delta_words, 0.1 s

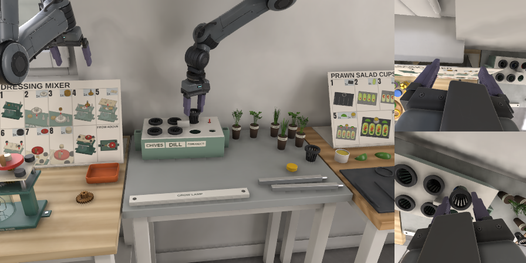R -9 477 1141, -6 99 9, 82 0 57, 52. L -429 285 1113, 0 94 34, 100 0 0, 94. Base. Camera 617, 0 45 89, 100 -1 0

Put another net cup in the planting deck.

R down 17 tipaway 0 close 3 L right 0 B500500500
